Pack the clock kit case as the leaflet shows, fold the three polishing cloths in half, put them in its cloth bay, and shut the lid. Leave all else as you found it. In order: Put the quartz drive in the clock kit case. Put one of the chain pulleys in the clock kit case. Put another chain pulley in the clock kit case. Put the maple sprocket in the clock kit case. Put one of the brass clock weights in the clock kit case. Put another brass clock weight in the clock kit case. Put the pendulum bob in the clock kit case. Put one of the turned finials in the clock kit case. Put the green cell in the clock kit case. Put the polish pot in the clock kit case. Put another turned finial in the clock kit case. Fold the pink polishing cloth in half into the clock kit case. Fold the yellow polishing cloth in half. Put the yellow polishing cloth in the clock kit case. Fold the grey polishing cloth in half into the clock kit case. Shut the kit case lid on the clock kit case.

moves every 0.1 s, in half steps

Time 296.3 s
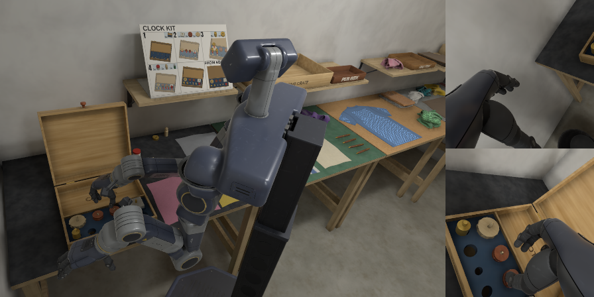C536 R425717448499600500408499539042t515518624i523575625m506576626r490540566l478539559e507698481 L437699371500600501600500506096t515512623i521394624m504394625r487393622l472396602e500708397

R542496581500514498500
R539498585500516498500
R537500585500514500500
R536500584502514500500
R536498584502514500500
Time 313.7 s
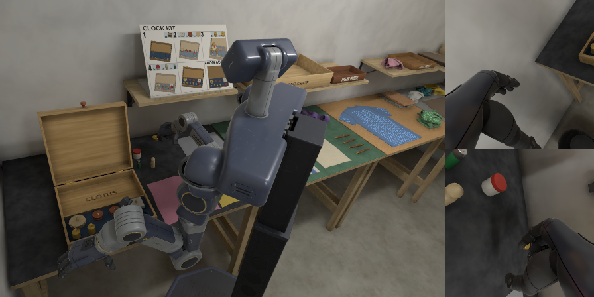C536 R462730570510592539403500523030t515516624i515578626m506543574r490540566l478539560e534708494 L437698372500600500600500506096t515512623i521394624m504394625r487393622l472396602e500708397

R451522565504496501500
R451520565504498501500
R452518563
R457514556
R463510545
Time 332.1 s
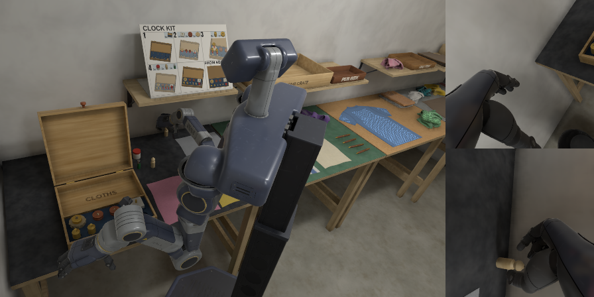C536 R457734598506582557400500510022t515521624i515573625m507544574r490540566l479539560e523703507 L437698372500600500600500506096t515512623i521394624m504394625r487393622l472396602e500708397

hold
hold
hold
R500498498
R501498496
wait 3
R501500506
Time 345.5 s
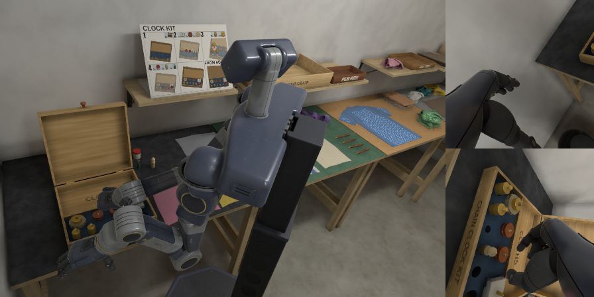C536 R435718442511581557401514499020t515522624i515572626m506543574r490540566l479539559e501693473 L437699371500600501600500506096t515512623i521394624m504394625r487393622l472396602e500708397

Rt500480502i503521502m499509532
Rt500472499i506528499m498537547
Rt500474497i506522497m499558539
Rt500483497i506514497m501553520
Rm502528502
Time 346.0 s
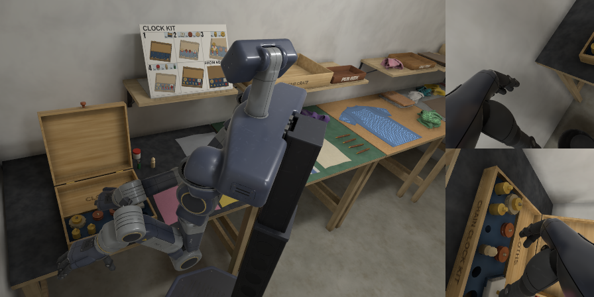C536 R435718442511581557401514500094t515490624i522603625m505595626r490540566l479539559e501693473 L437699371500600501600500506096t515512623i521394624m504394625r487393622l472396602e500708397

Rm502512499
hold
Rt500501501i500498501m500497501
R506498511498504502500t500509501i500490500m500487500e498500510
R510496524495508503500t500511501i500488500
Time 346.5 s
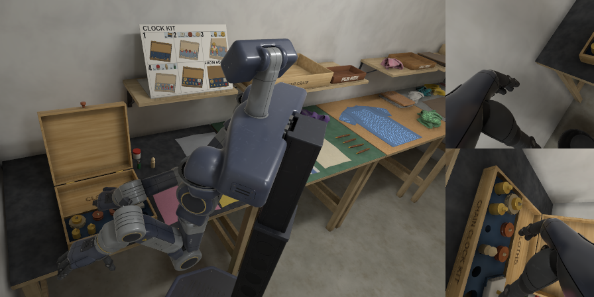C536 R435718443512582557401514501096t515489623i523601626m507600625r490540566l479539559e501693474 L437699371500600501600500506096t515512623i521394624m504394625r487393622l472396602e500708397

R514494541491514507500t500514501i500489500m500488500
R520494556489520508500i500488500m500488500
R522494566486524510500i500487500m500488500
R524494570486526510500t500503498i500488500m500488500
R524492570486526510500t500508499i500488500m500488500
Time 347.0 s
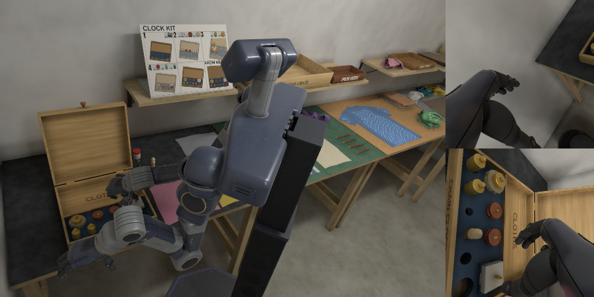C536 R440717458514588545402507518062t515504625i523581625m507581625r490540566l479539559e509699482 L437699372500600501600500506096t515512623i521394624m504394625r487393622l472396602e500708397

R525492571486524510500t500511500i500489500m500489500
R525494571486526512500t500512500i500495500m500495500
R525494571486526510500t500511500i500496500m500496500
R524494570486526510500t500499500i500499500m500499500
R520496570484526510500t500503499i500496499m500496499r500500499l500500499
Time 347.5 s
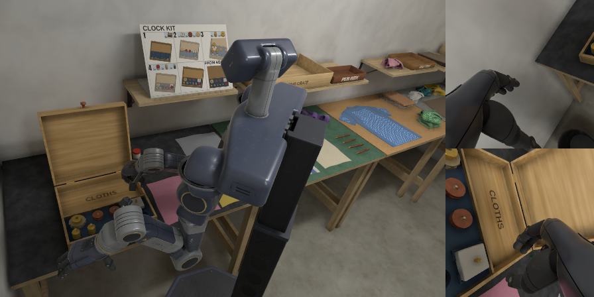C536 R446716476514595528409501541037t515519624i523570625m506571625r490540566l479539559e520705488 L437699372500600501600500506096t515512623i521394624m504394625r487393622l472396602e500708397

R515498571486526510500t500504500i500499500m500499500r500500501l500499500
R513500571488526510500r500500501l500500501
R507502570488526510500t500505500r500500501l500500501
R503504571490528511500i500499500m500499500r500500499
R497506572493530509500i500501500m500501500r500500499
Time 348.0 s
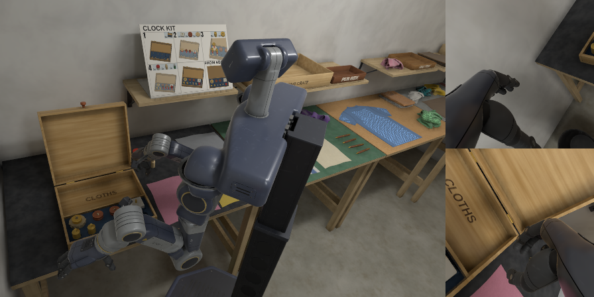C536 R448716495509599513422499562031t515523624i523569625m506569625r490540566l479539560e528707491 L437699372500600501600500506096t515512623i521394624m504394625r487393622l472396602e500708397

R495508572493530509500i500501500
R491508571493528509500
R491510571493528509500
R489510569492528511500
R487512569492528511500
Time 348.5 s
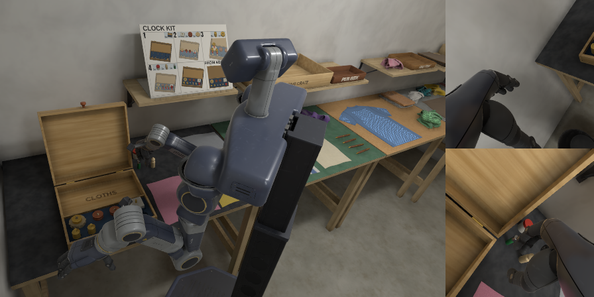C536 R445719514503600503441499581031t515524624i523570625m507570625r490540566l479539560e528707492 L437699372500600501600500506096t515512623i521394624m504394625r487393622l472396602e500708397

R480518564493522507500
R475526557497512504500
R473528546500504502500
R474526538
R480520527
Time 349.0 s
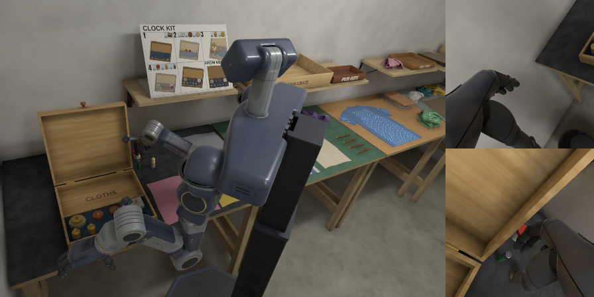C536 R438726528501600500451501587031t515524624i523570625m507570625r490540566l479539560e523705495 L437699372500600500600500506096t515512623i521394624m504394625r487393622l472396602e500708397

R487514518
R495508509
hold
hold
hold
R500500500
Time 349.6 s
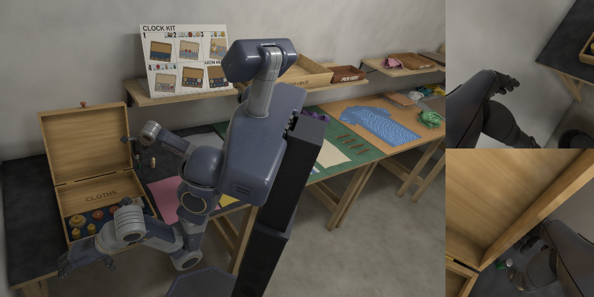C536 R436728531500600500451500587031t515524624i523570625m507570625r490540566l479539560e522705495 L437699372500600500600500506096t515512623i521394624m504394625r487393622l472396602e500708397

hold
R502506498
R502512498
R502520498
R502524498
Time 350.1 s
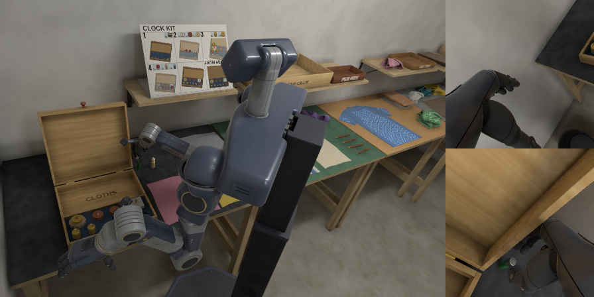C536 R436732531500600500451500587031t515524624i523570625m507570625r490540566l479539560e523705495 L437699372500600500600500506096t515512623i521394624m504394625r487393622l472396602e500708397

R502524498
R502518498
R502514500
R500510500
hold
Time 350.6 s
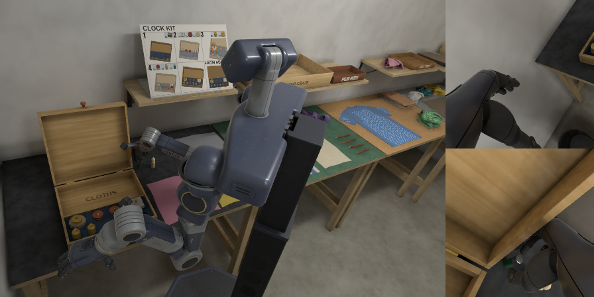C536 R436736531500600500451500587031t515524624i523570625m507570625r490540566l479539560e524705495 L437698372500600500600500506096t515512623i521394624m504394625r487393622l472396602e500708397

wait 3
Rt500504500i500495500m500495500
hold
Ri500495500m500495500
Rt500503500i500495500m500495500
Rt500503500i500495500m500495500
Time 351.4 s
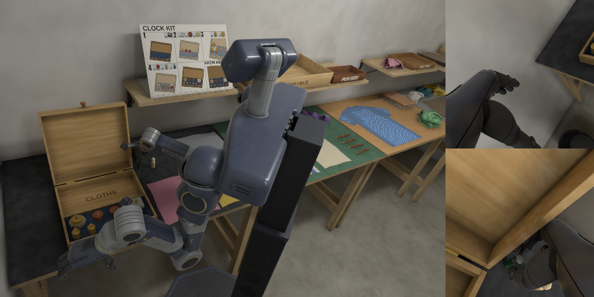C536 R436736531500600500451500587022t515528624i523564625m507564625r490540566l479539560e524705495 L437699372500600500600500506096t515512623i521394624m504394625r487393622l472396602e500708397

Rt500503500i500495500m500495500
Rt500504500i500495500m500495500
Ri500495500m500495500
Rt500504500i500494500m500495500
Rt500504500i500494500m500495500
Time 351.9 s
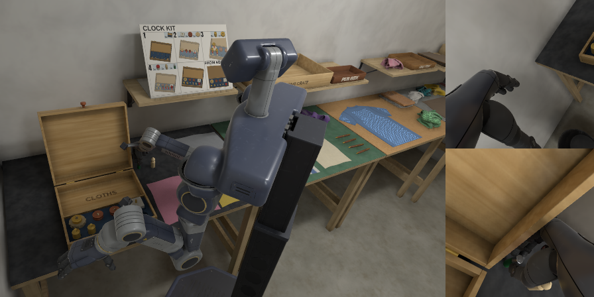C536 R436736531500600500451500587010t515532624i524557626m507557626r490540566l479539560e524705495 L437699372500600500600500506096t515512623i521394624m504394625r487393622l472396602e500708397

Rt500499500i500494500m500499500
Rt500503499i500498499m500498499
Rt500508498i499498498m499497498r500500498l500500498
Rt501512497i499498498m499496498r500500497l501500497
Rt501509498i499498499
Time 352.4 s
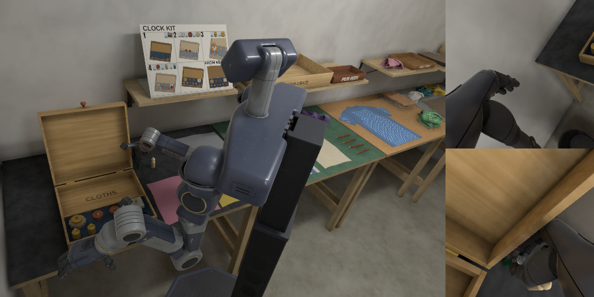C536 R436736531500600500451500587007t515533624i524555625m506556625r490540564l479539558e524705495 L437699372500600500600500506096t515512623i521394624m504394625r487393622l472396602e500708397

Rt501508498i499496499m500495498r500500497l501501497
Rr500500497
Ri499495498l500500498
Rt500509497r500500497l500500498
Rl500500498
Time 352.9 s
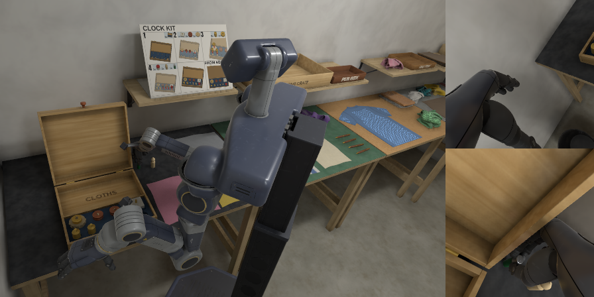C536 R436736531500600500451500587006t515534624i524554625m506555625r490540560l479540555e524705495 L437699372500600500600500506096t515512623i521394624m504394625r487393622l472396602e500708397

Rr500501497l500501498
Rl500501498
R502498498m500494497l500501498
Rt501510497r499501498
Rl500501499
Rr499501499
Rt501511497i499495498r500502499
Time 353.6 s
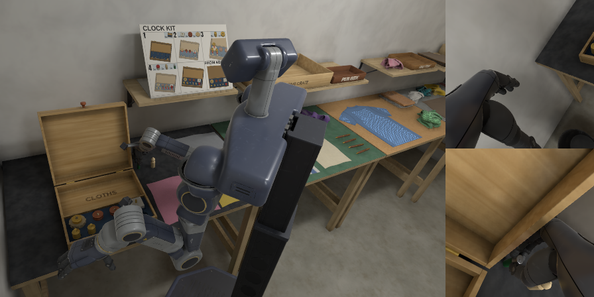C536 R436736530500600500451500587006t515534624i524554625m507555625r490542556l478542551e524706495 L437699372500600500600500506096t515512623i521394624m504394625r487393622l472396602e500708397

R503488496
R505470493
R510448487
R513434480
R522434463500496500500
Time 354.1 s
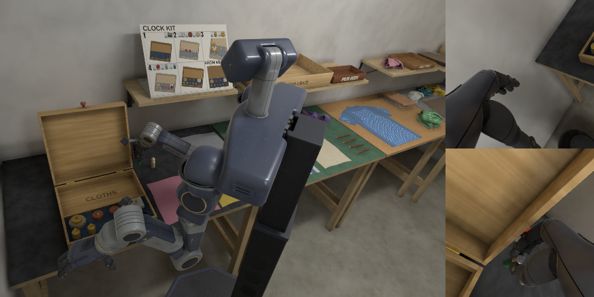C536 R437726528500600500451500587006t516534624i524554625m507555625r490543556l478542551e523705494 L437698372500600500600500506096t515512623i521394624m504394625r487393622l472396602e500708397

R531444446500490500500
R537460431500488500500
R534472422500486500500
R525480417500484498500
R513486415498484498500
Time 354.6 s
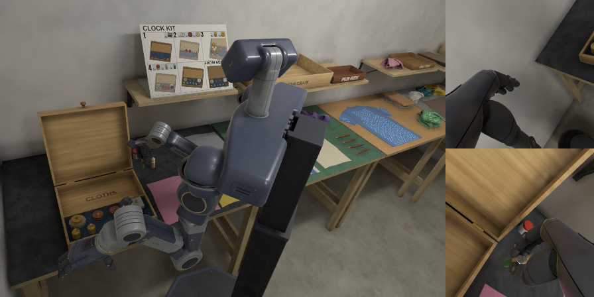C536 R445716509500600501441499581006t516534624i524554625m507555625r490543556l478542551e528707492 L437698372500600500600500506096t515512623i521394624m504394625r487393622l472396602e500708397

R499488413498482500500
R491492412500482500500
R487492411500482500500
R485494413500482500500
R485494413498482500500
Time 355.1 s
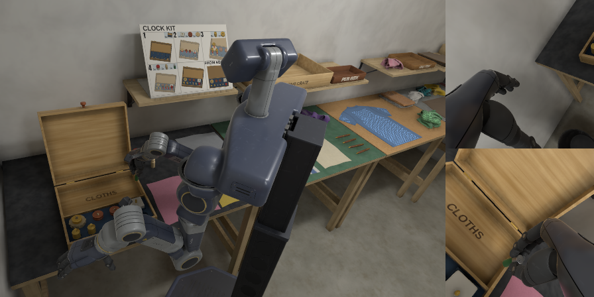C536 R443714485500600501428499570006t516534624i524554625m507555625r490543556l478542551e524706489 L437699372500600500600500506096t515512623i521394624m504394625r487393622l472396602e500708397

R483494412498482500500
R481496414500482500500
R479498416500484500500
R475498415498484500500
R470500416498486500500
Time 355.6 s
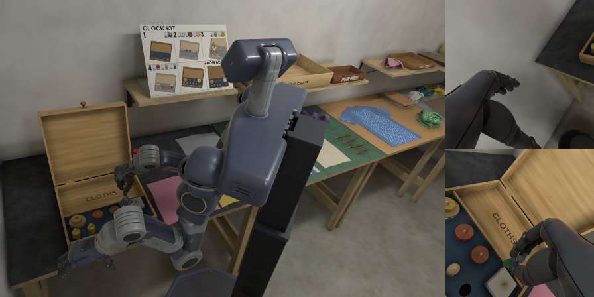C536 R436713461500600500418500557006t516534624i524554625m507555625r490543556l478542551e514702484 L437699372500600500600500506096t515512623i521394624m504394625r487393622l472396602e500708397

R468502418500488500500
R466502420500488502500
R467512424498488502500
R468528432498488502500
R479544454500492500500
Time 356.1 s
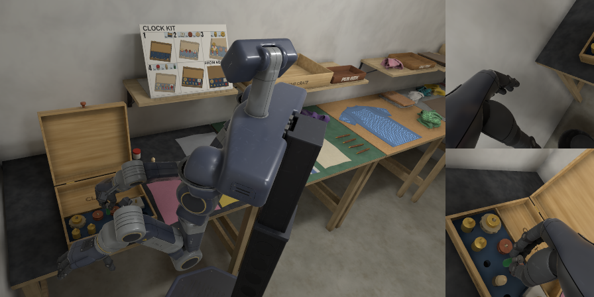C536 R427717440500600500412500548006t516534624i524554625m507555625r490543556l478542551e504696476 L437699371500600501600500506096t515512623i521394624m504394625r487393622l472396602e500708397

R491552480
R500548498
R504538503498500502500
R504522503
hold
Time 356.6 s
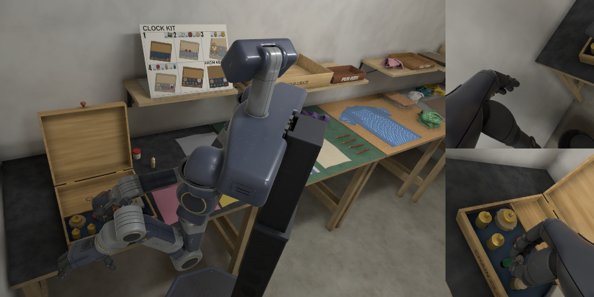C536 R426728437500600500411500546006t516534624i524554625m507555625r490543556l478542551e506697476 L437699372500600500600500506096t515512623i521394624m504394625r487393622l472396602e500708397

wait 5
R502498502
hold
hold
hold
R502500500502500498500
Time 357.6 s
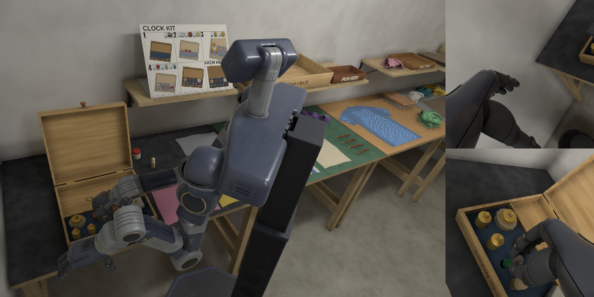C536 R425728437500600500411500546006t516534624i524554625m507555625r490543556l478542551e506697476 L437699371500600501600500506096t515512623i521394624m504394625r487393622l472396602e500708397

R502502498504500499500
R500504498504500499500
R500506498504500499500
R502506498502500498500
R502508500
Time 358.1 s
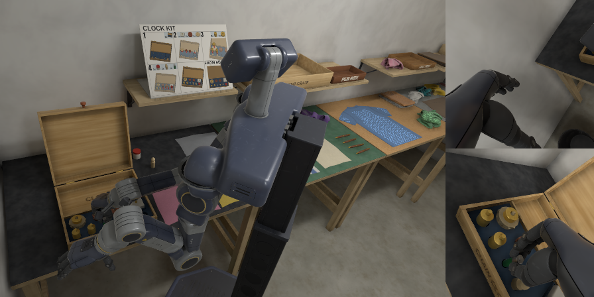C536 R425730437502600504411500546006t516534624i524554625m507555625r490543556l478542551e505696475 L437699371500600501600500506096t515512623i521394624m504394625r487393622l472396602e500708397

R502510500
R502512500
R504512501
R504510501
R502506502
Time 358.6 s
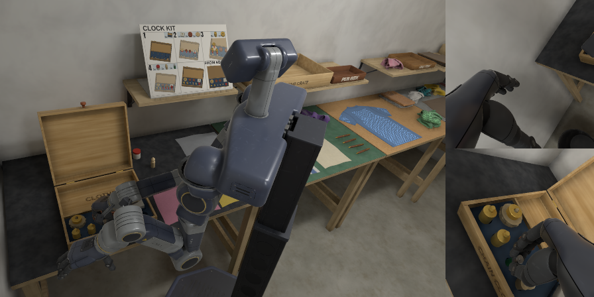C536 R425733437502600503411501546006t516534624i524554625m507555625r490543556l478542551e506696475 L437699371500600501600500506096t515512623i521394624m504394625r487393622l472396602e500708397

R502504502
R502504502
hold
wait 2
Rt500506498i499498499m500497498
Rt500501500i500499500m500499500
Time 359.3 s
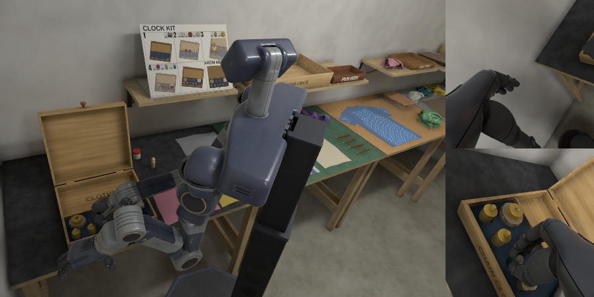C536 R425734437502600503411500546006t516534624i524554625m507556625r490543556l478542551e506696475 L437699371500600501600500506096t515512623i521394624m504394625r487393622l472396602e500708397

Rt500498500i500501500m500501500
Rt500497500i500503500m500503500
R502498500t500496500i500504500m500504500
Rt500494500i501510500m500510500r500499502l500499501
Rt500496500i500509500m500508500r500496503l500500503
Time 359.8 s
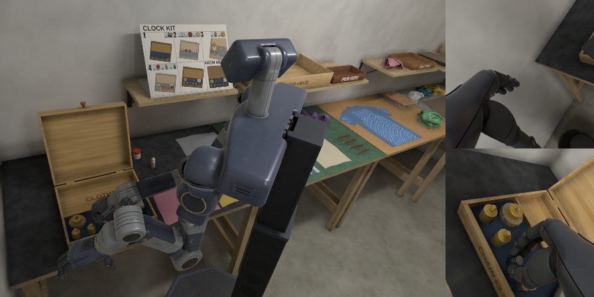C536 R425734437502600503411500546016t515529624i524559625m507561626r490543556l478542551e506696475 L437699371500600501600500506096t515512623i521394624m504394625r487393622l472396602e500708397

Rt500499500m500505500r500499505l500499504
Ri499502500r500499503
Rr500501505l501498505
Rr500499505
hold
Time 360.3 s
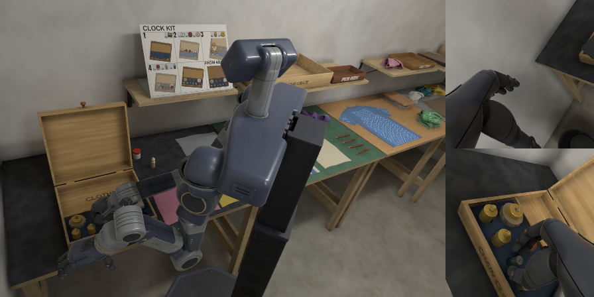C536 R425734437502600503411500546023t515528624i524565625m507566626r490541563l479539558e506696475 L437699371500600501600500506096t515512623i521394624m504394625r487393622l472396602e500708397

R502494500r500500502l500500502
R504488501r500500501
R504480501r500500501
R502470502
R500462502e486492502
